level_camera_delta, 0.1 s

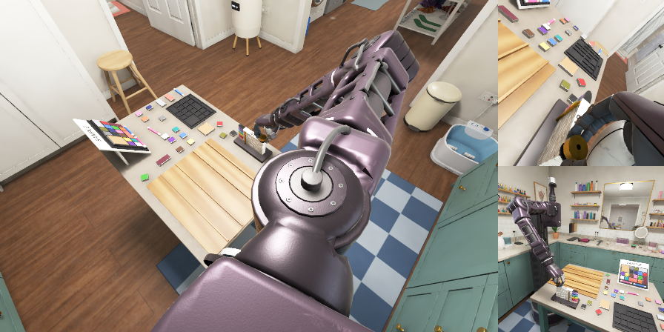R 49 606 531, 0 100 0, -69 0 73, 26, tips 13 20 105, 20 58 106, 5 58 106, -8 33 54, -18 33 49. Base. Head -64 56. Camera 704, 0 83 56, 100 0 0

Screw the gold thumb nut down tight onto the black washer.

R500500501500500500499t500502500i500499500m500499500r500501500l500500500 B500500500 E500500
